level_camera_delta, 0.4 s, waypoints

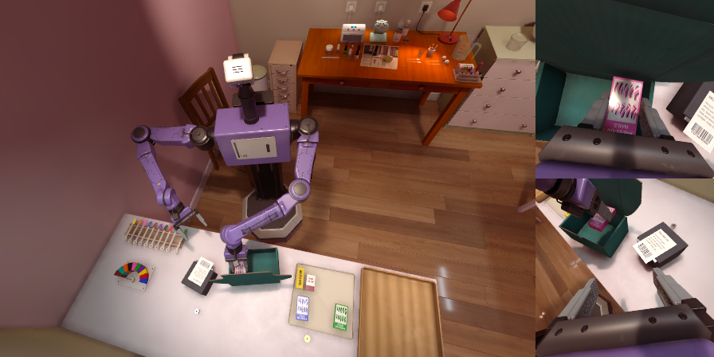R -448 1058 378, 44 74 -50, -75 0 -66, 94. L -238 1127 219, 2 89 -46, -100 0 -5, 52. Base. Camera 2028, -8 85 52, 100 10 0

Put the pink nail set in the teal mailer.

R500500500 L500576499500500500498 B500500500
